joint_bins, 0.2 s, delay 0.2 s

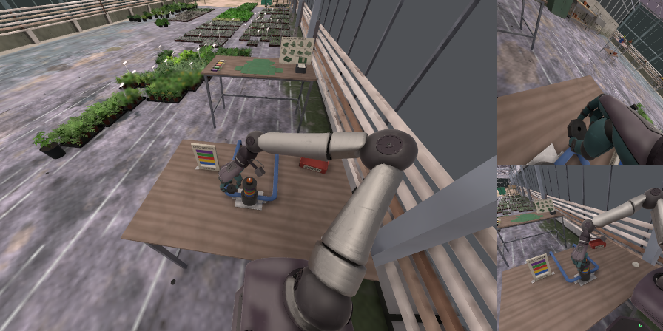R joints 26 53 73 101 -17 52 -71, 399 264 195, 0 -1 -100, -43 90 -1, 21, tips 15 21 124, 15 70 125, 6 45 63, -10 43 56, -22 42 51. Torso joints 745. Base. Camera 20 160 778, 66 5 -75, 8 -100 0

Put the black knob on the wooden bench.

109 129 99 141 124 82 149 15 128 128 128 128 128 128 128 128 128 128 128 128 128 128 128 128 128 128 128
